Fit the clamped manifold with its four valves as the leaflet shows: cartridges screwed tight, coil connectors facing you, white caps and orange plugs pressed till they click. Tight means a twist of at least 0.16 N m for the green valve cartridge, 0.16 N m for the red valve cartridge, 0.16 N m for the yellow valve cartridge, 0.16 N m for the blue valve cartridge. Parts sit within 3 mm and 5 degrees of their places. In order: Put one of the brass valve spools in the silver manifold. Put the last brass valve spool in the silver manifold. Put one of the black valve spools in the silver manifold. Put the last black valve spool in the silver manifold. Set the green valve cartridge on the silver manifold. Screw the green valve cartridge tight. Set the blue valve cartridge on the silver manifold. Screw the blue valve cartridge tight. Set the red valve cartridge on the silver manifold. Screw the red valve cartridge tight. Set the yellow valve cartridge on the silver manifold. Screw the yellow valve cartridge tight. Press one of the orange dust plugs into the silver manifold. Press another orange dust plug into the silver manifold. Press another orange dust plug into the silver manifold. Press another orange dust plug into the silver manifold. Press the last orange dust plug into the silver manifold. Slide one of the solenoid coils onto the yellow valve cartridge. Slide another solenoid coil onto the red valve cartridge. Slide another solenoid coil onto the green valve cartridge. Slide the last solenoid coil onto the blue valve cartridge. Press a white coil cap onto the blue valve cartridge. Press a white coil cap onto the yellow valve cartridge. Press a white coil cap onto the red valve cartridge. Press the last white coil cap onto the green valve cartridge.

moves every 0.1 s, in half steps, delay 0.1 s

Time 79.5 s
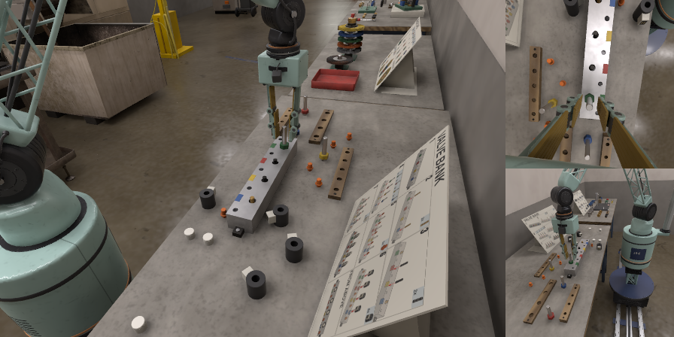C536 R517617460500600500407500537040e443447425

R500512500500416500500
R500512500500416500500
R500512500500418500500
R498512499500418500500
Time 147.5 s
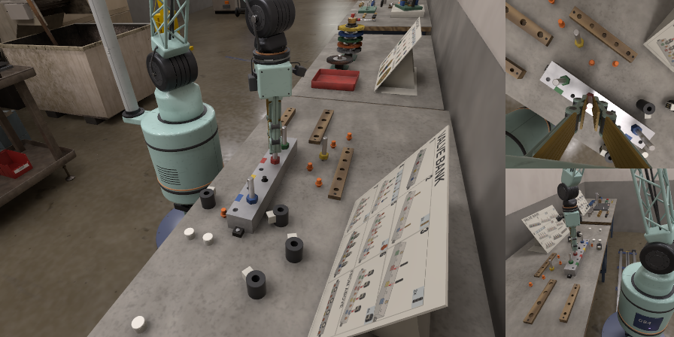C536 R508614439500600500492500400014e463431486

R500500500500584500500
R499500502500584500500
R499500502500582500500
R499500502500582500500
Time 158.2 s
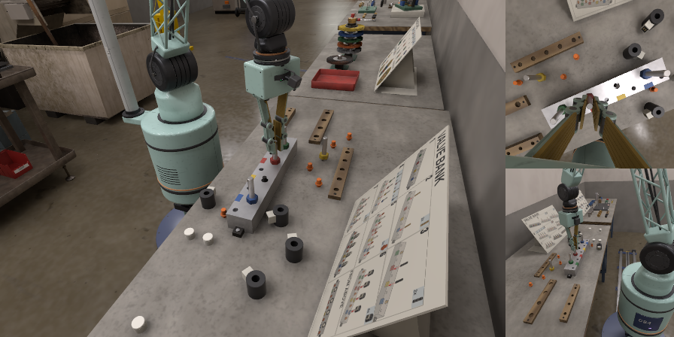C536 R508615439500600499414500448014e463431486

R499500502500582500500
R501500503500582500500
R501500503500582500500
R502500501503582499500
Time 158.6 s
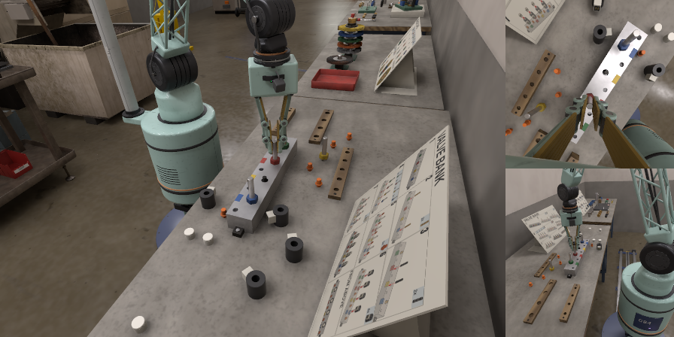C536 R508615439500600499400500506014e463431486

R502500501501582498500
R500500500501582498500
R502500501500582500500
R502500501501582498500
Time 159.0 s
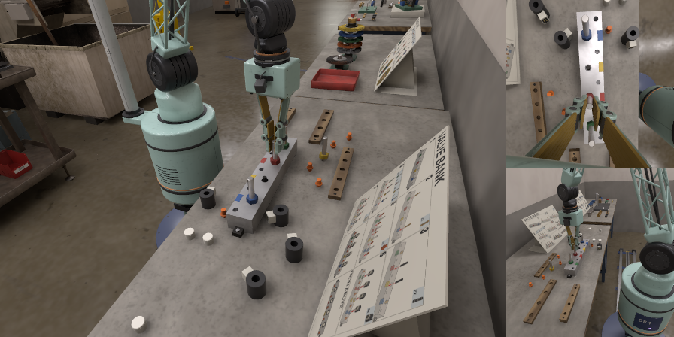C536 R508615439500600500421500562014e463431486

R502500501501582498500
R502500501501584498500
R502500501500584500500
R502500501500582500500
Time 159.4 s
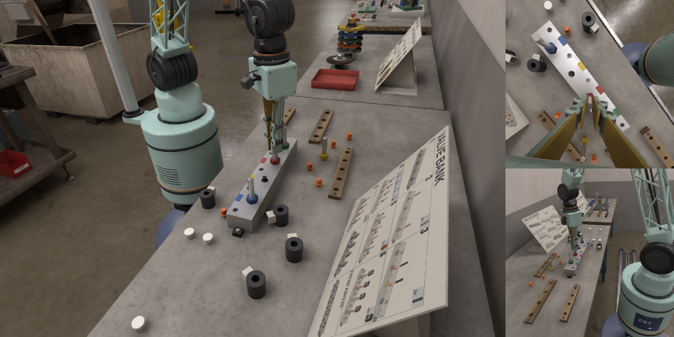C536 R508615439500600500479500598014e463431486

R502500501501582498500
R500500500501582498500
R500500500500582500500
R502500501500558500500
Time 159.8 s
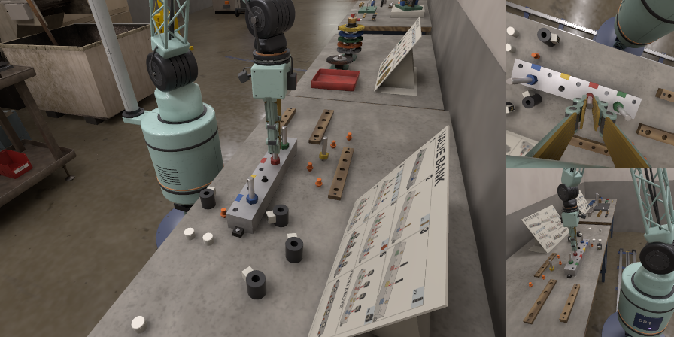C536 R508615439500600500538500593014e463431486

R502500501500526500500
hold
hold
R500500500500498500526
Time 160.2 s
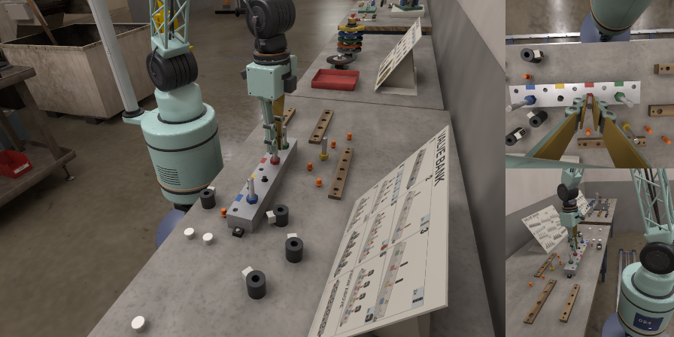C536 R508615439500600500555500584014e463431486

hold
hold
hold
hold
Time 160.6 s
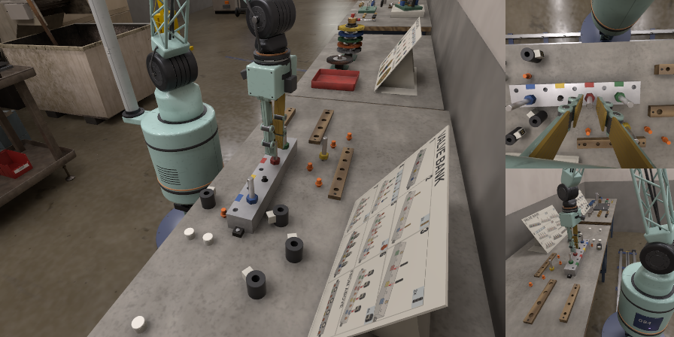C536 R508615439500600500554500584040e464431486

hold
hold
R500504500501476498500
R500508500501442498500
R500512500500420500500
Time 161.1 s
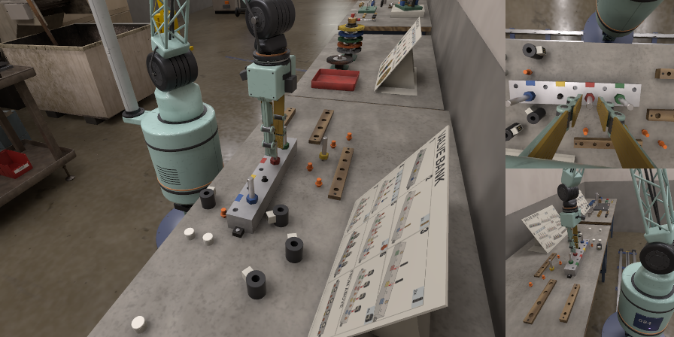C536 R508615439500600500544500590040e464431485

R500512500500416500500
R500512500500416500500
R500510500500416500500
R500512500500416500500
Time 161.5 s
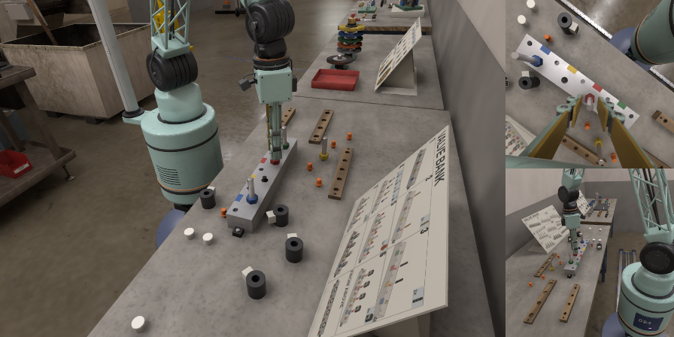C536 R508618439500600500484500599040e465432484

R500512500500416500500
R500512500500416500500
R499510502500416500500
R500510500500414500500
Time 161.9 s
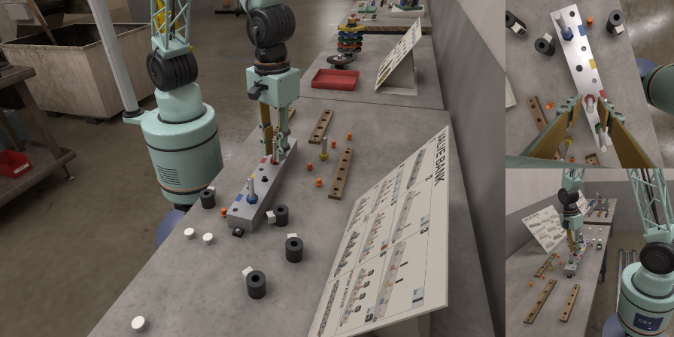C536 R508620439500600500424500565040e467434481

R500512500498416499500
R500512500498416499500
R500512500500416500500
R500512500500416500500
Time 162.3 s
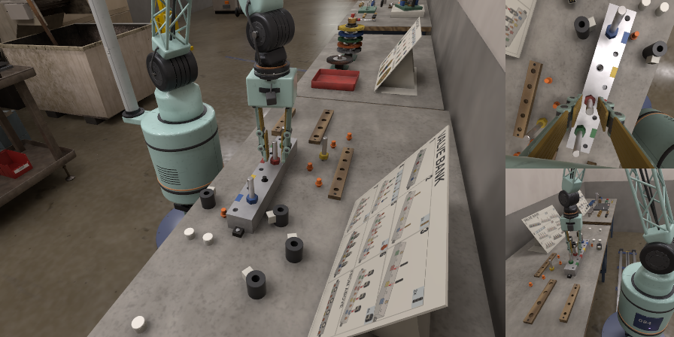C536 R508623439500600500401500516040e468434480

R500512500500416500500
R500506500500416500500
R501502498500416500500
R500500500500428500500
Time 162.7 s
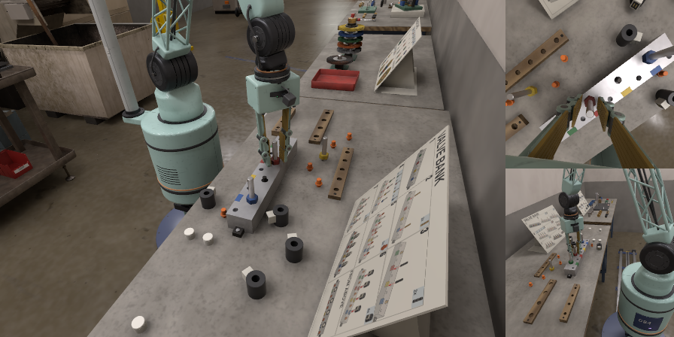C536 R508625439500600500410500456040e470435479

R500500500500460500500
hold
hold
R500500500498500499460
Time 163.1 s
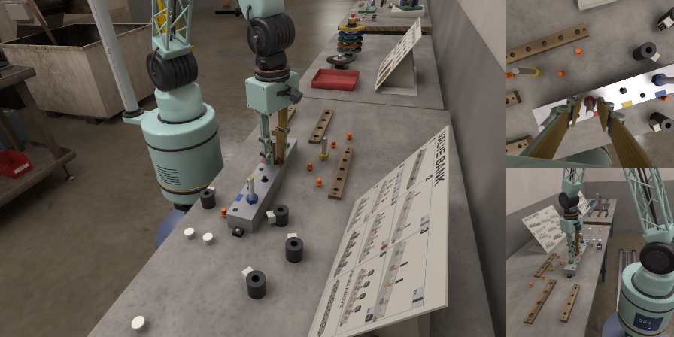C536 R508625439500600500424500435040e470435479

hold
R500500500500500500500
hold
hold
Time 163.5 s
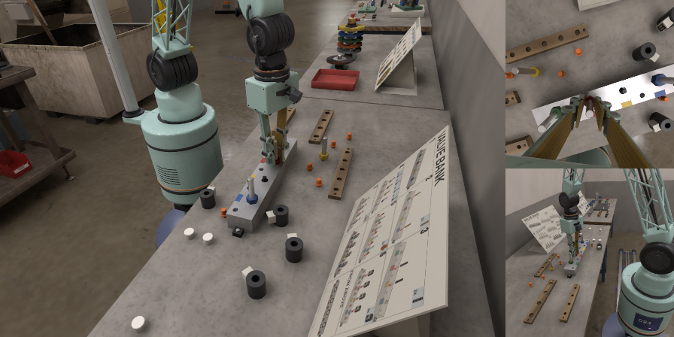C536 R508625439500600500424500435027e470435479

hold
R500500500500502500500
R500500500500522500500
R500500500500550500500
R500500500500564500500
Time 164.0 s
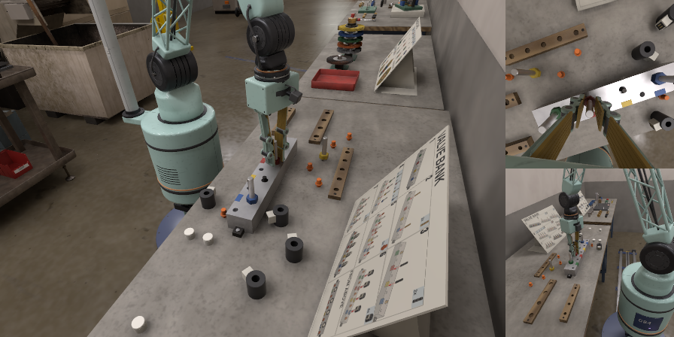C536 R508625439500600500418500443026e470435479

R500500500500566500500
R500500500500568500500
R500500500500568500500
R500500500500566500500
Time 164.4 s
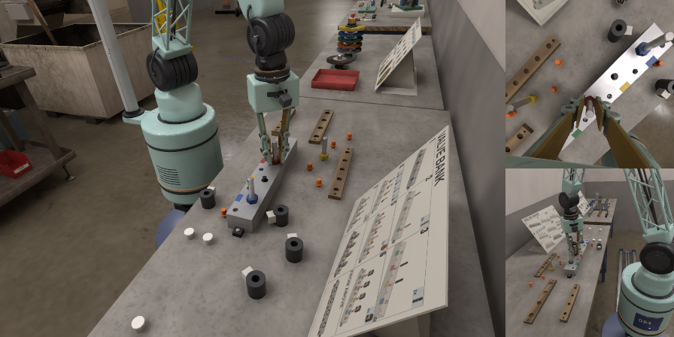C536 R508625439500600500401500490026e470435479

R500500500500566500500
R500500500500566500500
R500500500500568500500
R500500500500568500500
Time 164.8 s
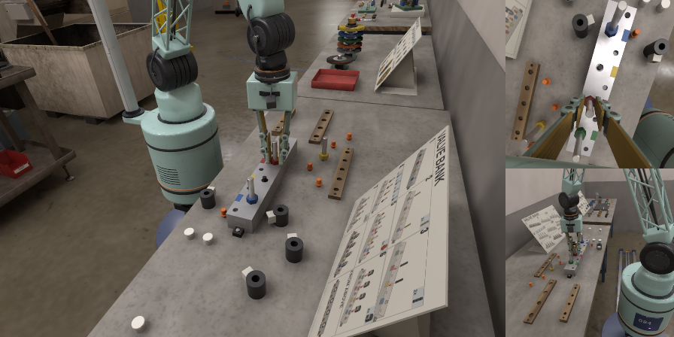C536 R508625439500600500405500532026e470435479

R500500500500566500500
R500500500500554500500
R500500500501538498500
R500500500500530500500
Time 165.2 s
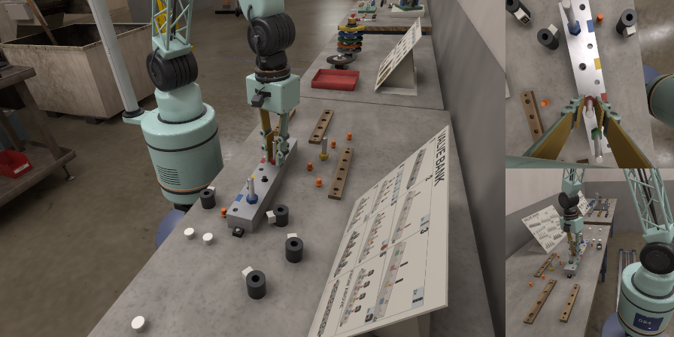C536 R508625439500600500429500570026e470435479

R500500500500530500500
R500500500500530500500
R500500500501530498500
R500500500500530500500
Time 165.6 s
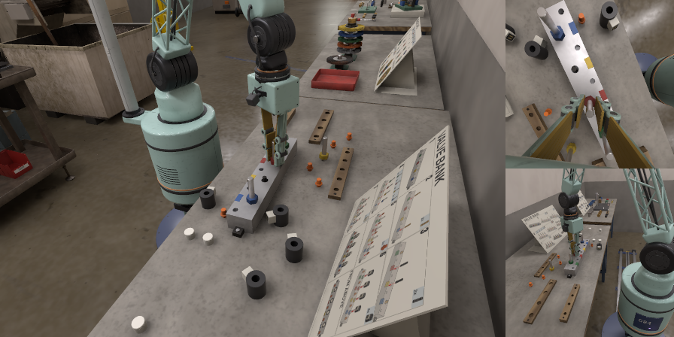C536 R508625439500600500445500584026e470435479

R500500500500530500500
R500500500500498500500
hold
hold
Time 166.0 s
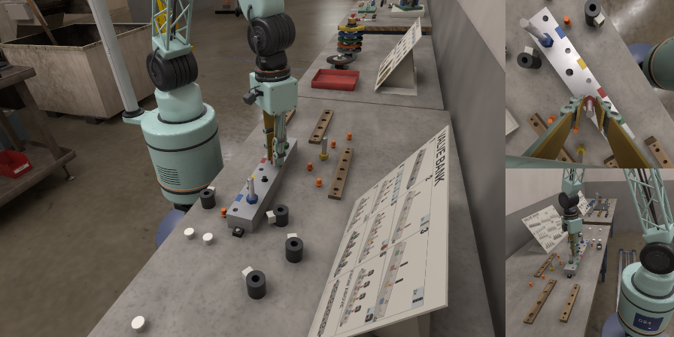C536 R508625439500600500456500590028e470435479

hold
hold
R500500500500502500511
hold
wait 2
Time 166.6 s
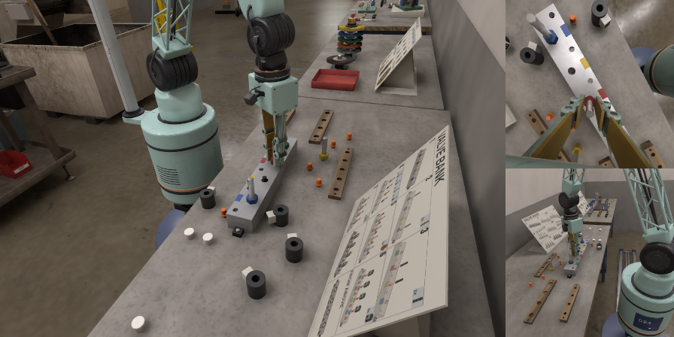C536 R508625439500600500452500588031e470435479

R500498500
R500482500
R500458500
R500428500
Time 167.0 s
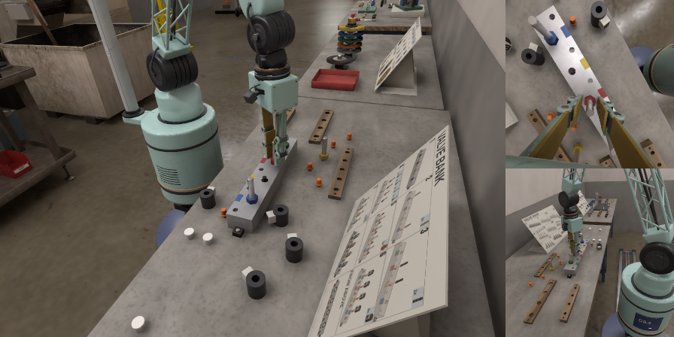C536 R508622439500600500453500588038e469435480

R502408501500498500500
R520412510502478501500
R544432520501450503500
R565464527501432503500
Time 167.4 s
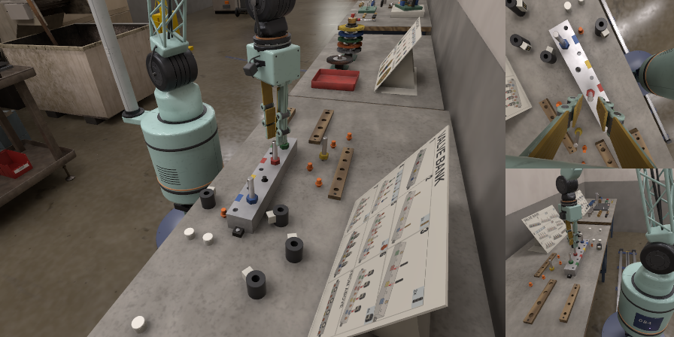C536 R511605440501600499444501583038e458428492

R572482531502428501500
R576496532502426501500
R573502533502424501500
R572506531503424499500
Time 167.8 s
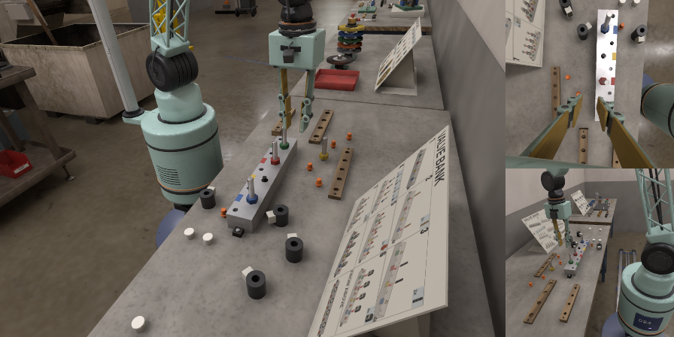C536 R527601447499600499407499538038e465429496

R572510531503426497500
R572516533503426497500
R568524532503428497500
R559536525503434497500
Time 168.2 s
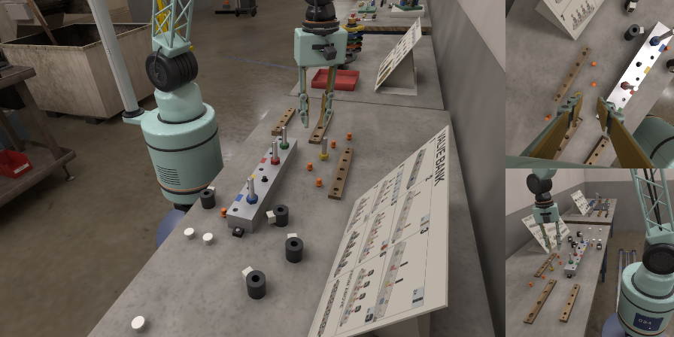C536 R540603452499600499400499491038e472431496

R544544520503444497500
R527544513501458496500
R513538506501472496500
R503522503501486496500
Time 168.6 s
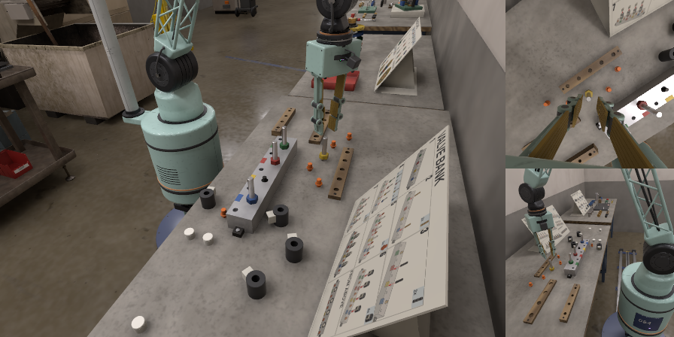C536 R548612456499600500411499455038e484436493

R502510501
hold
hold
R500528500500500500500
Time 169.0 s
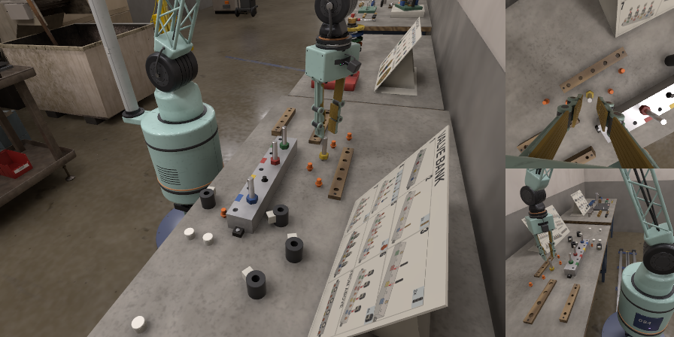C536 R549613456500600500412500453038e484437493

R500554500
R500562500
R497544501
R500522500
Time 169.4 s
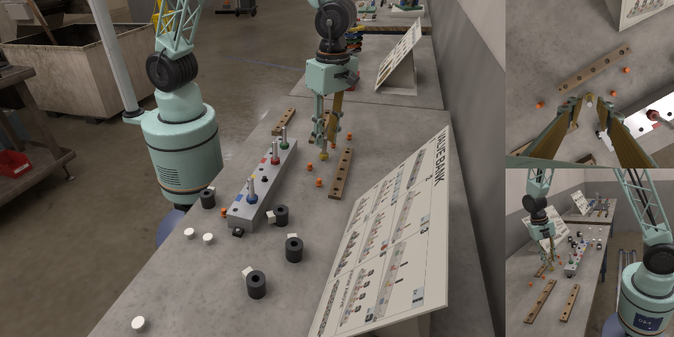C536 R548623456499600500412500453038e491440490

hold
hold
R500500500
hold
R500500500500500500462
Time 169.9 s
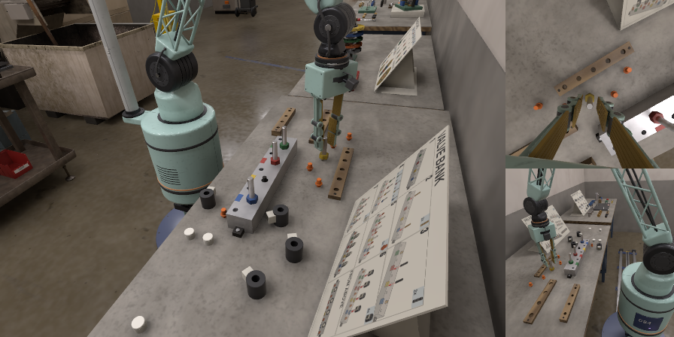C536 R549625456500600500412500453038e492442488

R500500500
hold
hold
hold
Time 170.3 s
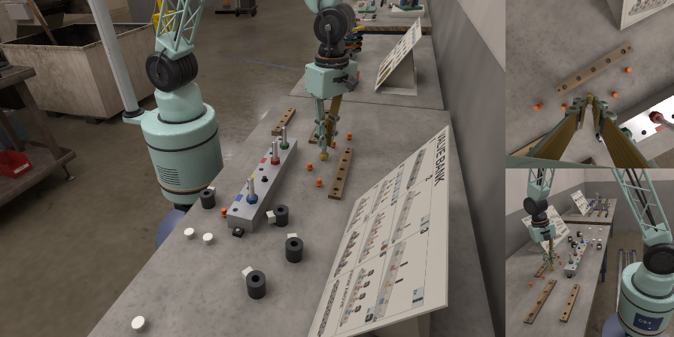C536 R549625456500600500412500453014e492442488

hold
R498488499500494500500
R498466499500486500500
R488444492500470500500
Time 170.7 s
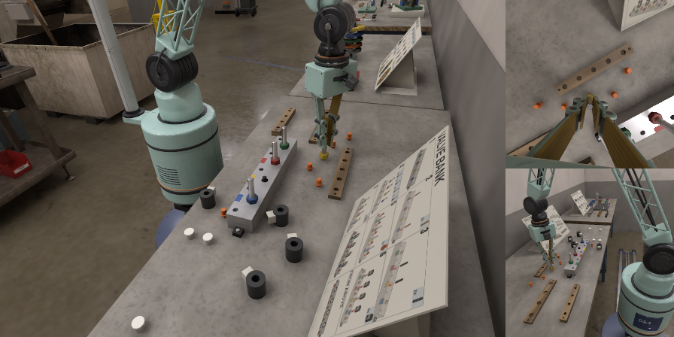C536 R548623456500600500413500451014e492441489

R473430479500450500500
R458434466500436500500
R449446457499432502500
R441462452499432502500
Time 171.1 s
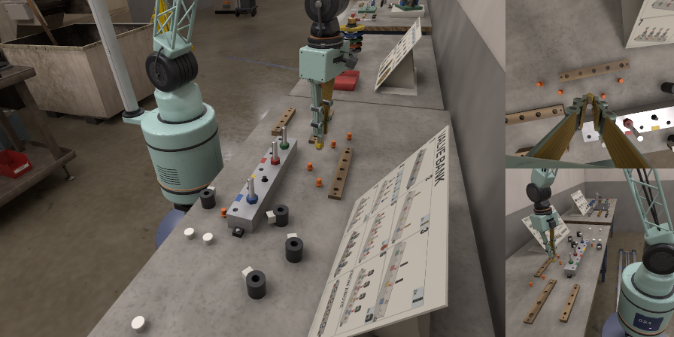C536 R542610451502600500438501422014e480435492

R438474451499432504500
R436480451499432504500
R438486451497434503500
R438490451497434503500
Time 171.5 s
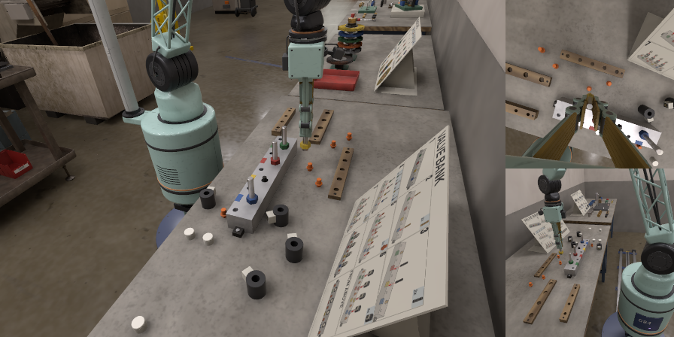C536 R529604441502600501483501401014e469431491

R436494451497432503500
R436498449497432503500
R433500448497432503500
R433502448497434503500
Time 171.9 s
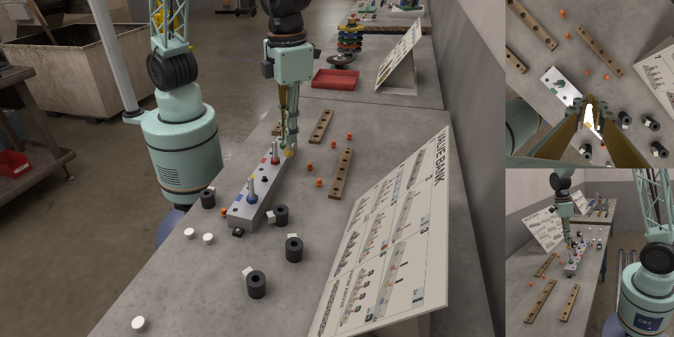C536 R516603431502600501532500405014e462430488

R434504448497436503500
R438508451497442503500
R449516461496454505500
R466522475496468505500
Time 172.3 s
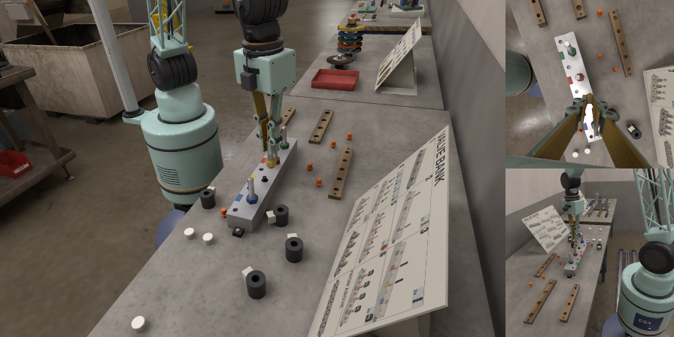C536 R502604421502600501570499428014e456430483

R483520486497482503500
R493512496
hold
hold
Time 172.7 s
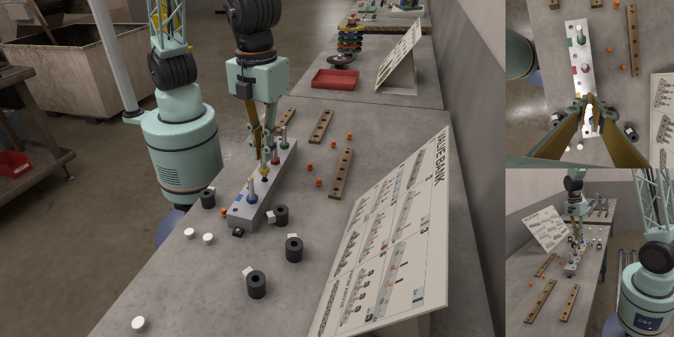C536 R499607418501600500577500437014e456431480

hold
R502504501
R502510501
R502516501
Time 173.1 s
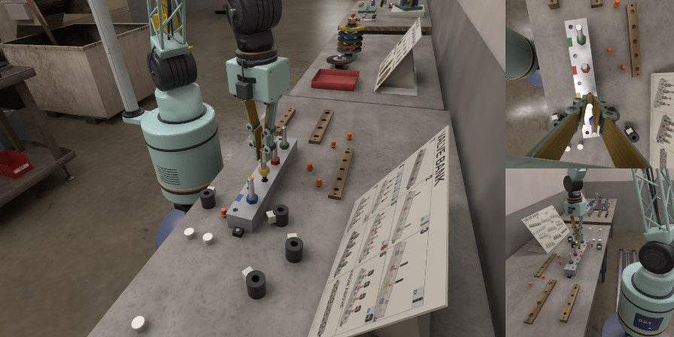C536 R499608418500600500577500437014e456431479

R500518500
R500518500
R500518500
R500514500
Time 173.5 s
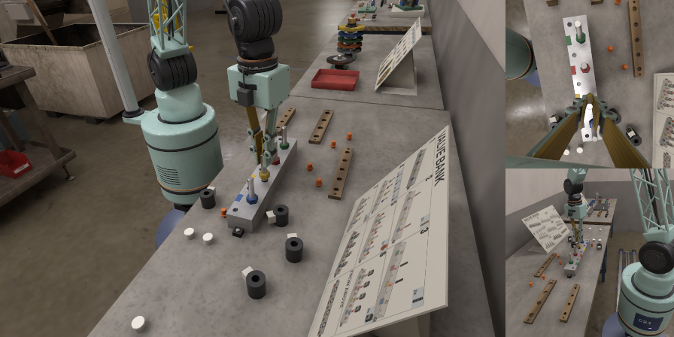C536 R499612418500600500577500437014e459433476

R500510500500506500500
R500504500500534500500
R500502500500564500500
R500502500500580500500
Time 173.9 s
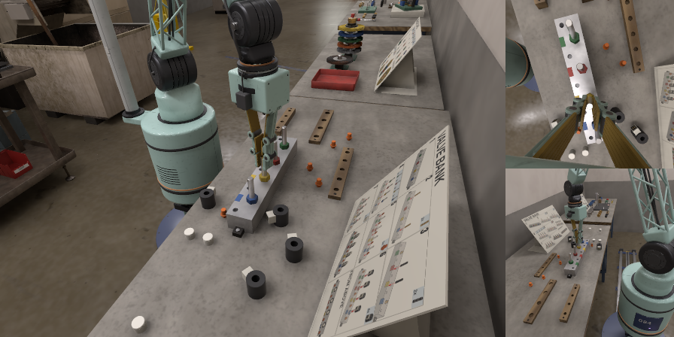C536 R499614418500600500566500425014e459433475

R500502500500584500500
R500502500500584500500
R500502500500584500500
R500502500500582500500
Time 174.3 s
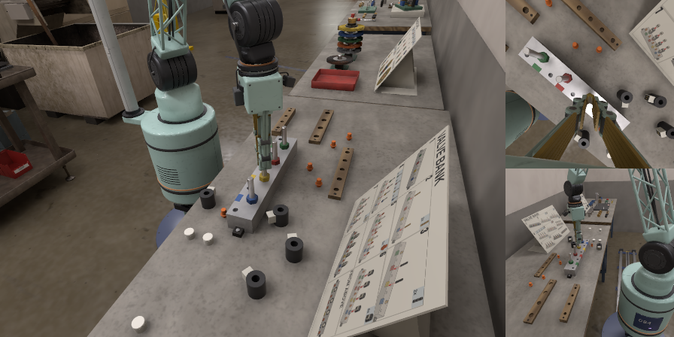C536 R499614418500600500511500401014e459433475

R500502500500584500500
R500502500500584500500
R500502500500582500500
R500502500500584500500
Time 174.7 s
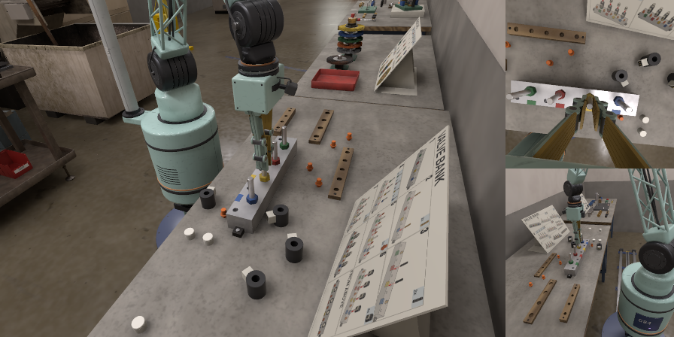C536 R499614418500600500452500412014e460434475

R500502500500584500500
R500502500501584498500
R500502500501582498500
R502502501500582500500
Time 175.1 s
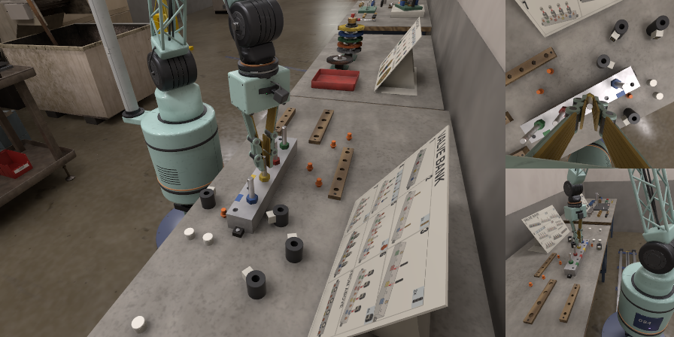C536 R499614418500600500410500456014e459434475

R502502501500582500500
R502502501501582498500
R502502501501584498500
R502502501501584498500
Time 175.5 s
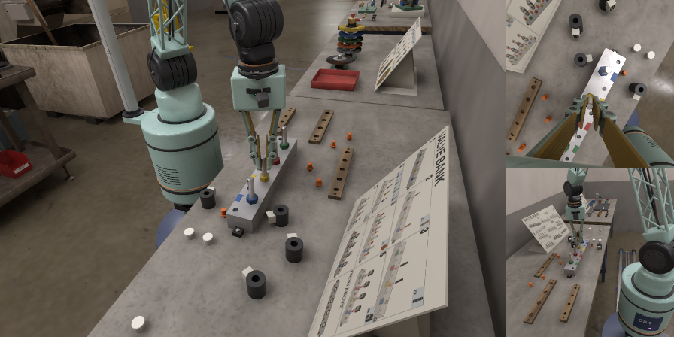C536 R499614418500600500401500515014e460434475

R502502501500584500500
R502502501501582498500
R502502501501582498500
R502502501501584498500
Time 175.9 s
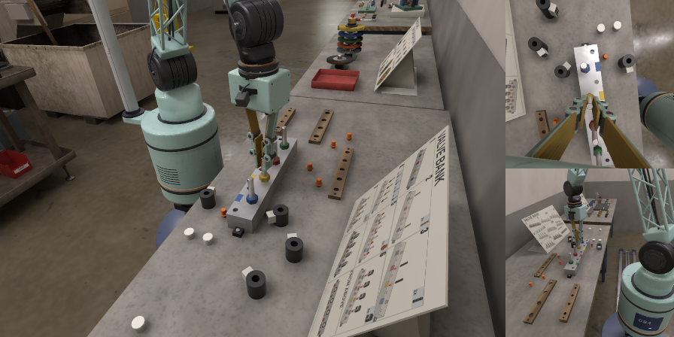C536 R499614418500600500428500569014e460434475

R502502501500584500500
R502502501500584500500
R502502501500582500500
R502502501501582498500
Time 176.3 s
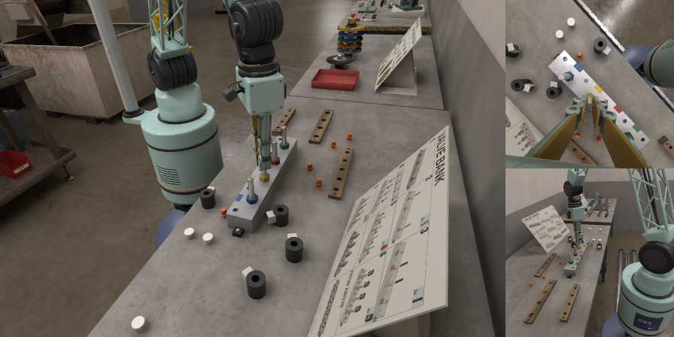C536 R499614418499600500481500598014e460434475

R502502501501584498500
R502502501501584498500
R502502501500584500500
R502502501500580500500
